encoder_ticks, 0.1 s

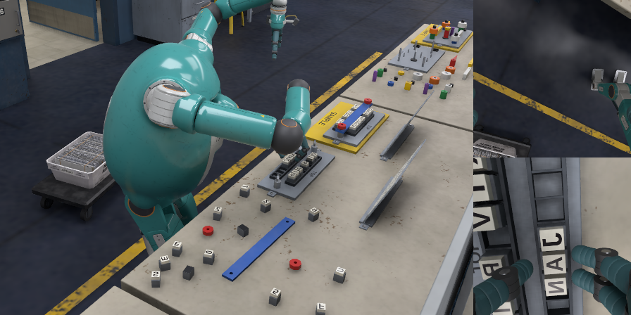R joints 91 28 -70 102 83 -92 -63, 380 35 55, -1 1 -100, -90 43 1, 33, tips 0 -25 146, 12 25 147, -12 25 147. L joints -25 93 62 106 -76 114 -73, 276 517 248, 1 0 -100, 3 -100 0, 126, tips 0 75 145, 12 -74 147, -12 -74 147. Torso joints 470. Base. Camera 375 -1540 954, -10 86 -51, 99 14 4
3081,2368,1248,3210,2996,1002,1334,33,0,-25,146,12,25,147,-12,25,147,1767,3109,2757,3259,1182,3343,1222,126,0,75,145,12,-74,147,-12,-74,147,470,0,0,2048

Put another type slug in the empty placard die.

3104,2374,1270,3214,3025,979,1338,33,0,-25,146,12,25,147,-12,25,146,1767,3109,2756,3259,1182,3343,1223,126,0,75,145,12,-74,147,-12,-74,147,470,0,0,2048
